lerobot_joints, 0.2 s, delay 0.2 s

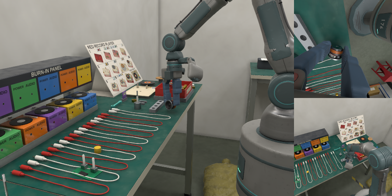R joints 12 15 120 10 52 -74, 440 -51 47, -7 16 -98, -82 55 15, 35. Torso joints 18. Base. Camera 272 995 382, 26 -92 -29, -96 -27 -1
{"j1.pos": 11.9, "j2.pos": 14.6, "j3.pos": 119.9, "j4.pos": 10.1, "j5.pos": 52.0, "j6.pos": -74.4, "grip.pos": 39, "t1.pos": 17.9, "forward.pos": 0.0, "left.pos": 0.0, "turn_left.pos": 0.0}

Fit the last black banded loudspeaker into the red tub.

{"j1.pos": 12.0, "j2.pos": 7.9, "j3.pos": 113.2, "j4.pos": 8.7, "j5.pos": 65.0, "j6.pos": -72.2, "grip.pos": 28, "t1.pos": 17.9, "forward.pos": 0.0, "left.pos": 0.0, "turn_left.pos": 0.0}
